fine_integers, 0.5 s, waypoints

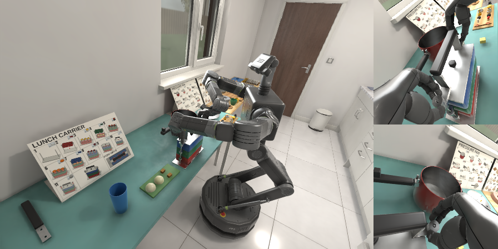R 365 63 195, 17 6 -98, 52 -85 4, 17, tips 15 31 124, 23 62 125, 7 64 125, -10 43 56, -22 42 51. L 454 262 192, -15 -9 -98, -30 95 -4, 18, tips 15 -30 124, 23 -62 125, 6 -62 125, -10 -43 56, -22 -42 51. Base. Camera 363 1037 764, 8 -85 -51, -99 -14 9
36539,6344,19501,-30021,-8533,-2802,1727,1508,3051,12381,2348,6187,12496,650,6369,12498,-1037,4254,5599,-2189,4155,5113,45398,26162,19173,4424,-29434,1006,1761,1548,-2952,12412,2334,-6192,12464,643,-6236,12490,-1048,-4256,5584,-2204,-4165,5076,0,0,0

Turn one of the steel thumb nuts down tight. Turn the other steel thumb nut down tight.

36705,6334,19500,-27234,-14388,-2667,2228,1469,2854,12413,2265,6534,12512,651,6607,12517,-1059,4244,5629,-2136,4095,5175,45343,26279,19128,10535,-27957,1387,2375,1549,-2684,12437,2365,-6585,12540,590,-6600,12511,-1072,-4247,5614,-2136,-4091,5133,-3,1,-2
